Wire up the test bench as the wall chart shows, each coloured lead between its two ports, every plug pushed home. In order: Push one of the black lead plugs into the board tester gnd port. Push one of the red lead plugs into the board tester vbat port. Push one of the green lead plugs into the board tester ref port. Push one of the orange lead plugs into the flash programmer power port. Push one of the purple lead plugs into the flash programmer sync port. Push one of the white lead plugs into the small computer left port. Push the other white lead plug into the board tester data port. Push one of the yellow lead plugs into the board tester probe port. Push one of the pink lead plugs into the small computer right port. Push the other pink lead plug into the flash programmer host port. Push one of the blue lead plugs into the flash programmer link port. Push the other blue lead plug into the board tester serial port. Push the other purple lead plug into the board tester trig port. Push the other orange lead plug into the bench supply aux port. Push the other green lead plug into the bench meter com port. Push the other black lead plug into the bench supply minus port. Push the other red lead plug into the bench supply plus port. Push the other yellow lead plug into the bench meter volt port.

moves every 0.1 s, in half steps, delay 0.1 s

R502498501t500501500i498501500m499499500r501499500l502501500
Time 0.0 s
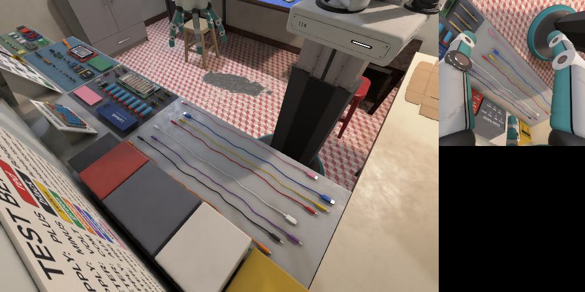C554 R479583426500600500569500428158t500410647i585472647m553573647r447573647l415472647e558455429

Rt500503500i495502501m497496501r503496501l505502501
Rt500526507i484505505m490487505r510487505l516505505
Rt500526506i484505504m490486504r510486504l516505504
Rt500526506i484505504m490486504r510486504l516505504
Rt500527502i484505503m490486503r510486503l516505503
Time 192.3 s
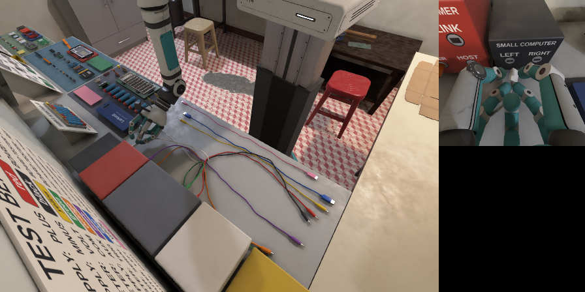C554 R417656375443553438486569571023t500471646i528491647m505507647r512483593l492497647e463522417

R503498499
hold
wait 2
R502498501502496505500
R503498499507492511500
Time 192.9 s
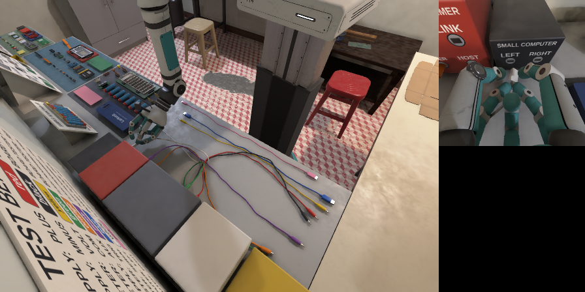C554 R417656375443553438486569571023t500471646i528491647m505507647r512483593l492497647e463522416

R503498499511488517500
R501496498516486522500
R501498498517484525500
R503498497517484525500
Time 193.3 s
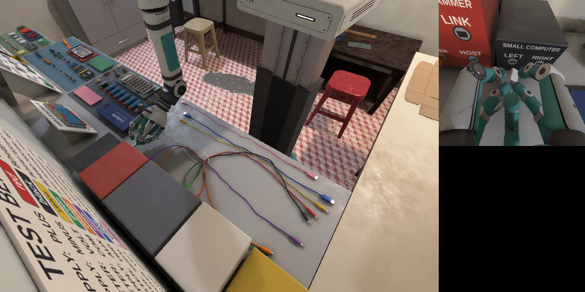C554 R417656375442551437472560575023t500471646i528491647m505507647r512483593l492497647e463522416

R503498499514484526500
R501498498512486525500
R501500498510488520500
R501498498508492513500
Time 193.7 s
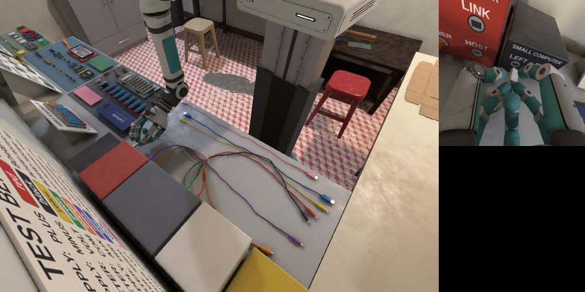C554 R417656374440547436454545576023t500471646i528491647m505507647r512483593l492497647e463525416

R502498501504496508500
hold
hold
hold
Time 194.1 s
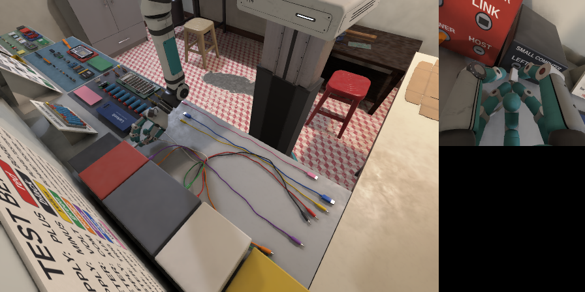C554 R417656374439545435448539576023t500471646i528491647m505507647r512483593l492497647e463526416

R500498500
R498500499
R496500499
R497500497
R498498495
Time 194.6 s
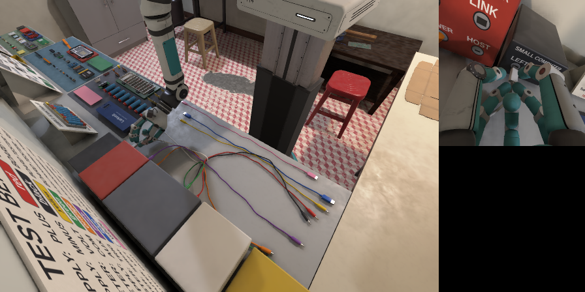C554 R416656373439545435448539576023t500471646i528491647m505507647r512483593l492497647e463526416

R498496495
R495496496m497496497
Rm496495496
Rm496493495
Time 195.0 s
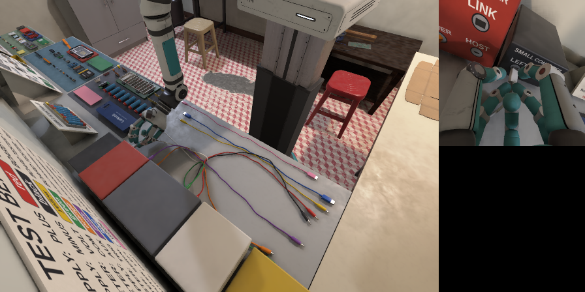C554 R416656373439545435448539576023t500471646i528491647m504507646r512483593l491497647e463526415

Rm496492495
R499498497
Rm497492495
Rm497493496
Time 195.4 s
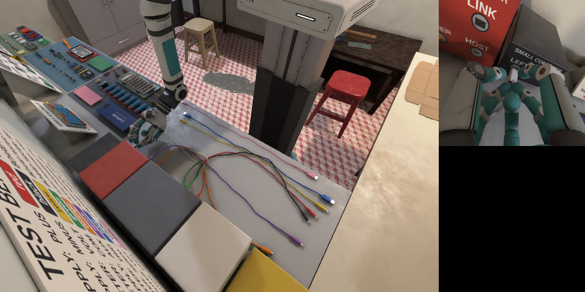C554 R416656373439545435448539576022t500471646i528491647m504505645r512483593l491497647e463526415

hold
Rm497494497
hold
R495496496m497495497
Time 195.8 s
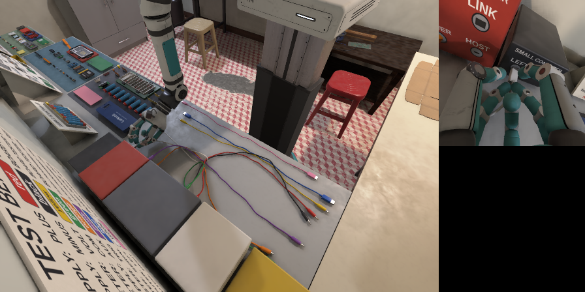C554 R416656373439545435448539576022t500471646i528491647m504505645r512483593l491496647e463526415

R494496494m497495497
R494498494
R494498494
Rm499495497
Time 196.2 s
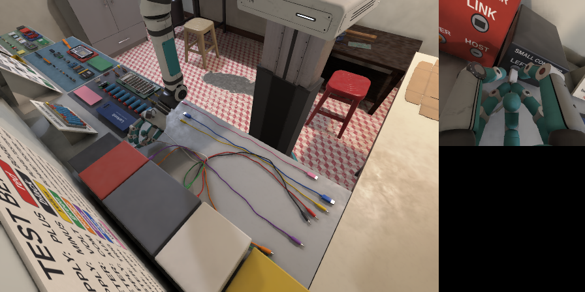C554 R416656372439546435448539576021t500471646i528491647m503505645r512483593l490497647e463526415

Rm500496497
Rm501496497
Rm502496498
Rm502496499
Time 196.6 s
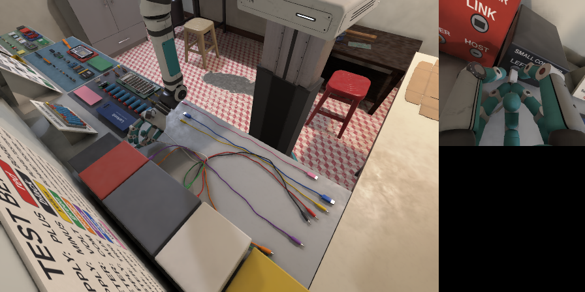C554 R415656372439545435448539576021t500471646i528491647m503504644r512483593l490497647e463526415

Rm501498500
Rm499500501l506501497
Rm498502501
Rm497504502l505501498
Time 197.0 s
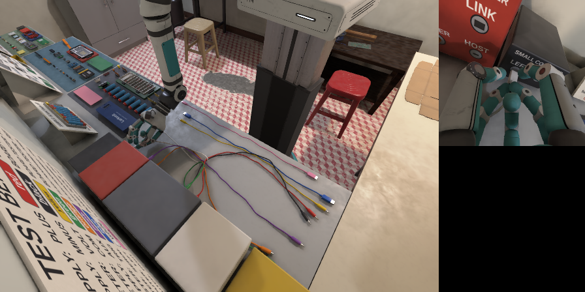C554 R415656372439545435448539576020t500471646i528491647m503501643r512483593l490498647e463526415

Rm497507503l507501497
Rm498509503l508500496
Rm500510504l510499495
Rm502510505l508500496
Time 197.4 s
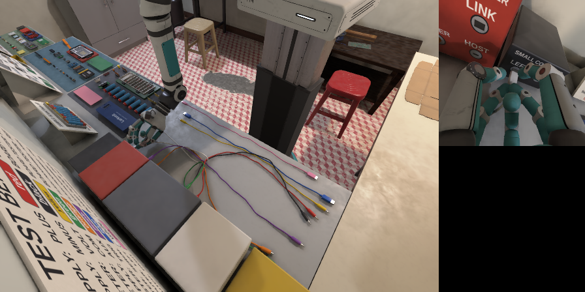C554 R415656372439545435448539576020t500471646i528491647m501504644r512483593l489498648e463527415

Rm504508504l509500495
Rm505501502l507501496
Rm502495499l500501500
Rm500494498l497500502
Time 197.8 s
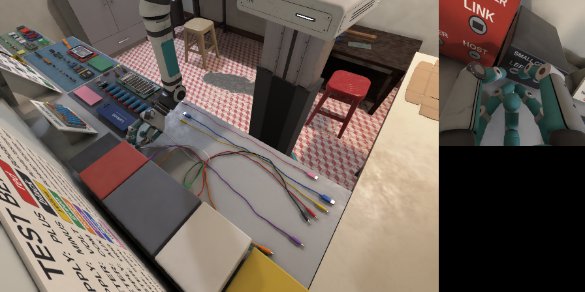C554 R415656371439545435448539576026t500471646i528491647m505511648r512483593l498498643e463527415

Rm498495497l496500502
Rm498496498
hold
hold
